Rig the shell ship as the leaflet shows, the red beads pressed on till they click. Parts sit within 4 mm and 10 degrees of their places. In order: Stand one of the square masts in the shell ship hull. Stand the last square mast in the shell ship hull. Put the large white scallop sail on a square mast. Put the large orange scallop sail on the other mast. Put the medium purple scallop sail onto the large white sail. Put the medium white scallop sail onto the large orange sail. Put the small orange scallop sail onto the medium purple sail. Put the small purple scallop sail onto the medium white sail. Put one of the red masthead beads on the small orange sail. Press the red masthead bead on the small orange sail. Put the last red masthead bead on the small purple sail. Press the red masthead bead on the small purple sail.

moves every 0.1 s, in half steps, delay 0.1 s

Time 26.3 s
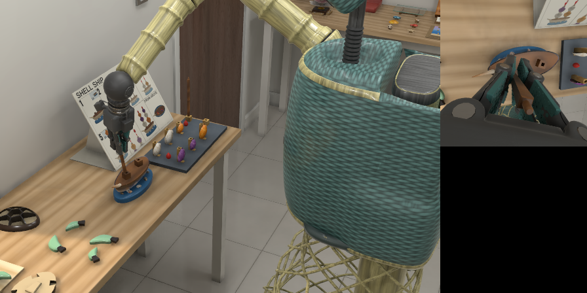C531 R428741656487597522571494570007e505614712

R518508500500500516500
R516508500501500511500
R508510499
hold
R502508501
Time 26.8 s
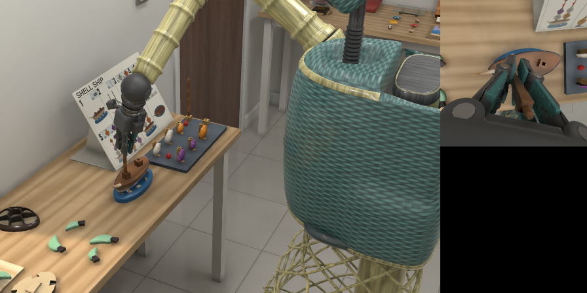C531 R431741656478595522571500570007e508609709

hold
hold
R500496500500500497500
R499486502
R493486502499500492500
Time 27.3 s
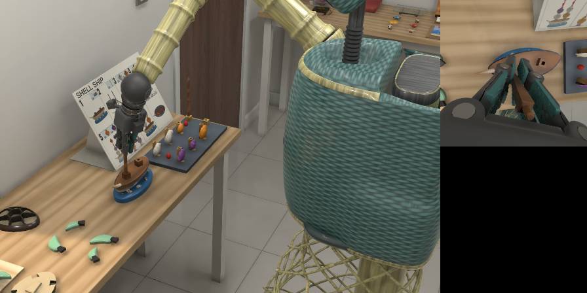C531 R431740656479595522571500570007e509609710

R490492500501500486500
R484500500499500479500
R482504500500500474500
R483504502500500474500
R486502499501500477500
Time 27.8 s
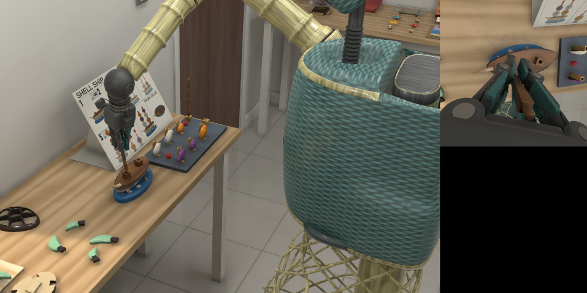C531 R428740656498598522570486570007e503618712

R488502498500500482500
R492502501500500487500
hold
hold
hold
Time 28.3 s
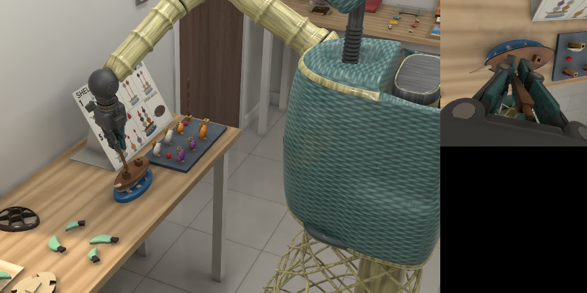C531 R426740656507597522568479570007e500623712

hold
hold
hold
R500500497
hold
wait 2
